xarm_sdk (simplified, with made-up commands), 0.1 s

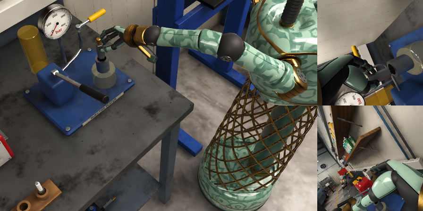R 434 -144 366, 29 95 -8, 96 -28 9, 81, tips 13 -10 103, 18 89 104, 3 90 105. L 617 15 184, 83 17 -53, -18 98 3, 15, tips 14 -27 103, 21 -55 106, 5 -55 106. Camera 490 827 1011, -4 -58 -82, -100 4 2
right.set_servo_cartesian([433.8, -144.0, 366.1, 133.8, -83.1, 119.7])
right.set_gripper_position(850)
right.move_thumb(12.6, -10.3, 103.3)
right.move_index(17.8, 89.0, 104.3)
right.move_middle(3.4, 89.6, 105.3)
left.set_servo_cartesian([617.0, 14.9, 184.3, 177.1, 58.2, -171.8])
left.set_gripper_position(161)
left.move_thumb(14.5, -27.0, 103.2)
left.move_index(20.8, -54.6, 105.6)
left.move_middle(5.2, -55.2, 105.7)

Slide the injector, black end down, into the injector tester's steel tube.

right.set_servo_cartesian([433.6, -144.1, 366.1, 133.8, -83.0, 119.5])
left.set_servo_cartesian([616.9, 14.7, 182.3, 177.2, 58.2, -171.7])
left.set_gripper_position(3)
left.move_thumb(14.0, -45.9, 95.4)
left.move_index(18.9, -45.3, 101.9)
left.move_middle(4.8, -45.2, 101.6)
